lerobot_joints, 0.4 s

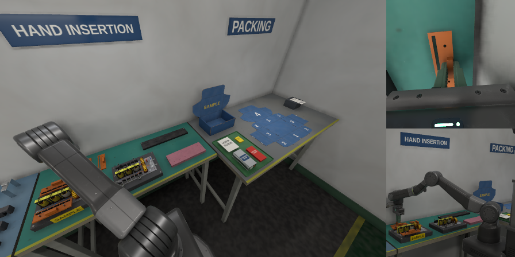R joints -28 73 35 0 72 -61, 732 280 20, 0 0 -100, 100 -2 0, 11. Torso joints 447. Base. Camera -94 -43 701, 67 -41 -62, -52 -85 0
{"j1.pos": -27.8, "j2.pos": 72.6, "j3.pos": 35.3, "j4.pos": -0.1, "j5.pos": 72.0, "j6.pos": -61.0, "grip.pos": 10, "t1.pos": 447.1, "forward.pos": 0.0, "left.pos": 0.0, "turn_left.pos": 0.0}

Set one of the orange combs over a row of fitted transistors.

{"j1.pos": -27.5, "j2.pos": 69.6, "j3.pos": 37.7, "j4.pos": -0.1, "j5.pos": 72.7, "j6.pos": -61.3, "grip.pos": 0, "t1.pos": 447.3, "forward.pos": -0.2, "left.pos": -0.2, "turn_left.pos": 0.0}
